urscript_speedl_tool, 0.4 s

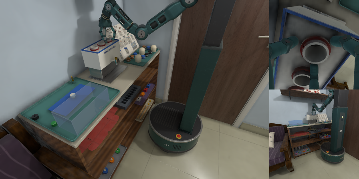R -216 346 1097, 0 100 0, 83 0 -56, 67, tips 0 -41 152, 37 21 152, -36 21 152. Base. Camera 1362, -1 61 79, 100 2 0

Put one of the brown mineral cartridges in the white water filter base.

speedl(in_tool([0.042, 0.006, -0.096, -0.01, -0.02, 0.11]), a=5)
rq_move(138)
set_thumb([0.000, 0.000, 0.000])
set_index([0.000, 0.000, 0.000])
set_middle([0.000, 0.000, 0.000])
set_base([0.000, 0.000, 0.000])
